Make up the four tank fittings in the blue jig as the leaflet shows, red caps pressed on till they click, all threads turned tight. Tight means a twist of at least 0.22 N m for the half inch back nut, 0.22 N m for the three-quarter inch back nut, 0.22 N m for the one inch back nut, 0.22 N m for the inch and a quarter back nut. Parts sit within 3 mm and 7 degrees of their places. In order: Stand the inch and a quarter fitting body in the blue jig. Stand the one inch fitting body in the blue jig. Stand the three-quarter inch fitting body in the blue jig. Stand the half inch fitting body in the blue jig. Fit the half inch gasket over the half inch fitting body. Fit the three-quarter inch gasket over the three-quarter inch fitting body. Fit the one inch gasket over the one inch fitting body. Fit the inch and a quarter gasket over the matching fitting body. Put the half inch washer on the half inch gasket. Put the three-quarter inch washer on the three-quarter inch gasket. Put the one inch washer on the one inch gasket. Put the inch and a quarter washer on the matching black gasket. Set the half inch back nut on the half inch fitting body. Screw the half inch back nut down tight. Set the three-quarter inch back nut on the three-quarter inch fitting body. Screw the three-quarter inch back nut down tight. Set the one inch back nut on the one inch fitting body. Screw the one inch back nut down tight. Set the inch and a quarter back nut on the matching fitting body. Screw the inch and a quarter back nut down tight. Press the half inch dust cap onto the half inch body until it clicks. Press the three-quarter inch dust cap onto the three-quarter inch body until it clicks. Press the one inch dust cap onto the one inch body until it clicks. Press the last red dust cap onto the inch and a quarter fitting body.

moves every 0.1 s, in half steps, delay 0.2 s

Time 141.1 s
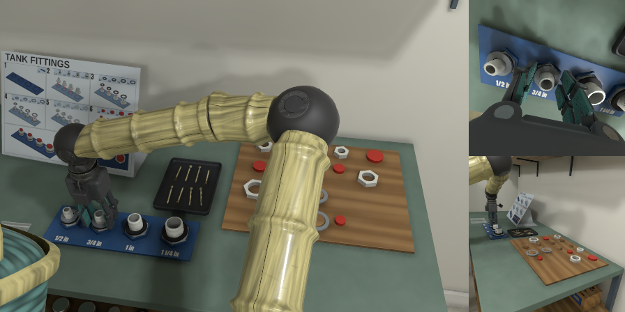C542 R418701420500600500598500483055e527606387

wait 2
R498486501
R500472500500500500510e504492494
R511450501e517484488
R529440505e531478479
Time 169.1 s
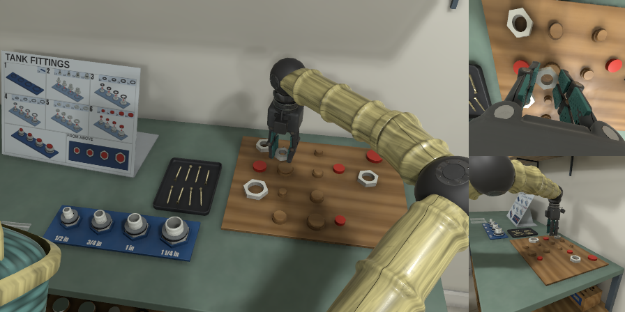C542 R530693467501600501592500462036e583620359

R397496466e474484517
R397496466500496500500e469484521
R397494466500494500500e467482522
R397494466498494501500e464484523
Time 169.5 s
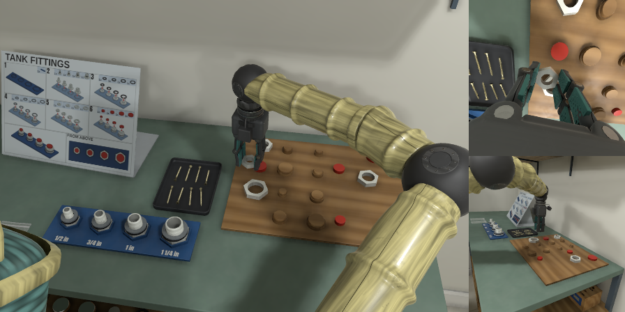C542 R508692459500600500594500465036e578616363

R397496466499494503500e460486526
R397498466e458484525
R397496464500496500500e452482527
R397494464500494500500e448482528
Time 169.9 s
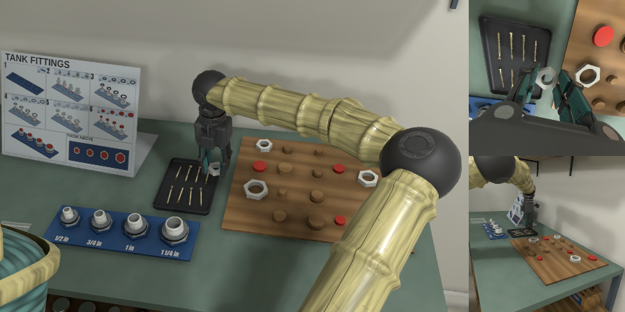C542 R485691452500600500595500469036e570612368

R397496466500494500500e447484529
R397496466498496501500e445486530
R397496466499496503500e440486529
R397496466501494502500e438486528
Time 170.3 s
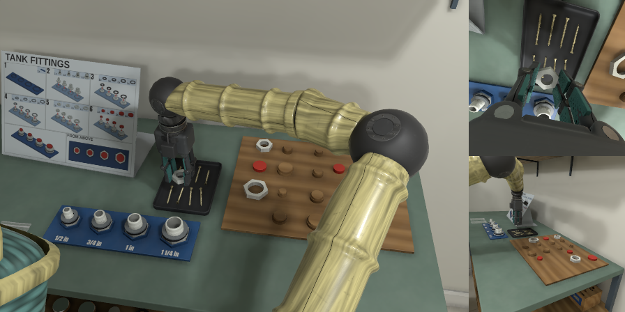C542 R463690444501600500596499473036e559608374

R397496466500494500500e435488527
R397496466500496500500e431488526
R397496466501496502500e428488525
R397496466501494502500e428490523
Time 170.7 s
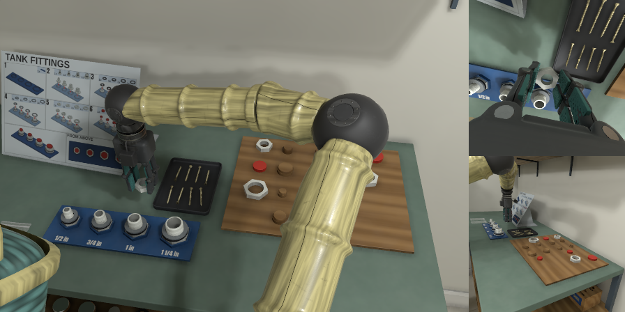C542 R441690437500600500597500476036e545605380

R399498465498494501500e424494524
R397500466498496501500e421494521
R400500467501496502500e420494519
R409502468501496502500e427498515
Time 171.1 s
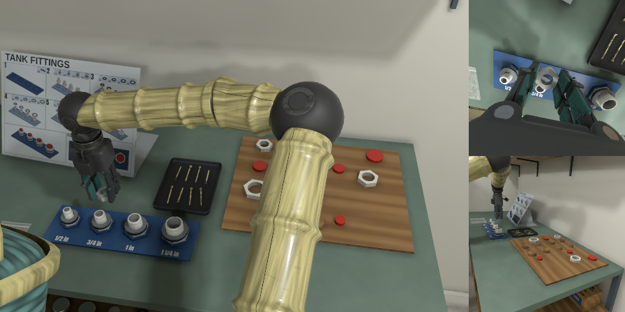C542 R418689430500600500598500480036e528603385

R425504473501496502500e439502513
R449510482e457506511
R471512491500498500500
R488508496
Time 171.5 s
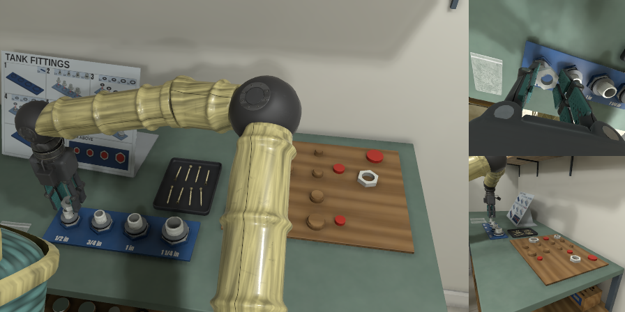C542 R400690424500600500598500482036e512602389

hold
hold
hold
hold
